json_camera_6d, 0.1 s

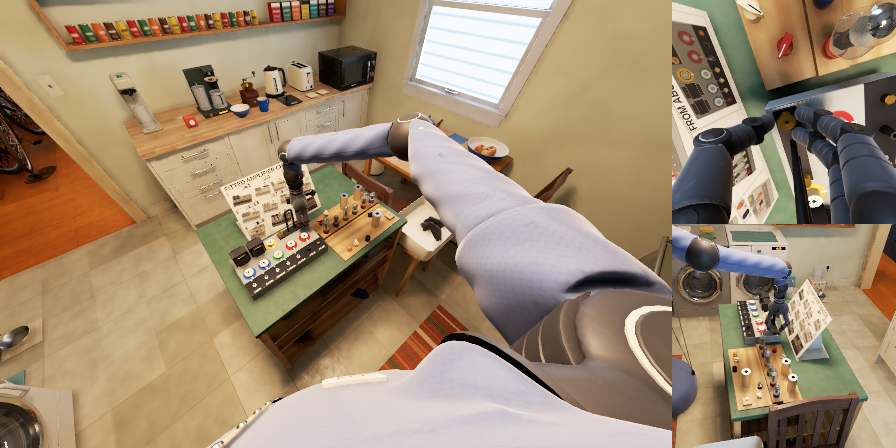R -169 -23 1081, 0 65 76, 37 71 -60, 24, tips 0 -24 177, 15 23 178, -15 22 178. Base. Head -17 49. Camera 1737, 1 -65 -76
{"arm": {"position": [-0.169, -0.023, 1.081], "rotation": [0.930, -0.277, 0.240, 0.366, 0.708, -0.603], "gripper": 0.024, "thumb": [0.000, -0.024, 0.177], "index": [0.015, 0.023, 0.178], "middle": [-0.015, 0.022, 0.178]}, "base": [0.000, 0.000, 0.000], "head": [-0.294, 0.847]}

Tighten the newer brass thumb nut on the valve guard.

{"arm": {"position": [-0.169, -0.023, 1.080], "rotation": [0.664, -0.567, 0.487, 0.748, 0.508, -0.427], "gripper": 0.028, "thumb": [0.000, -0.027, 0.177], "index": [0.015, 0.025, 0.178], "middle": [-0.015, 0.024, 0.178]}, "base": [0.000, 0.000, 0.000], "head": [-0.294, 0.847]}
